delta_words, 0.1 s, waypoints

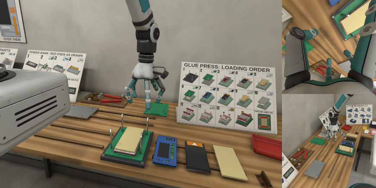R 22 230 622, 0 100 -1, -98 0 21, 98, tips 0 -57 146, 113 -37 129, 34 46 146, -33 46 146, -113 -37 129. Base. Camera 361, 1 32 95, 100 -4 0

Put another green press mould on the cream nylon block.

R right 30 down 1 away 80 tipaway 1t500500500i500500500m500500500r500500500l500500500
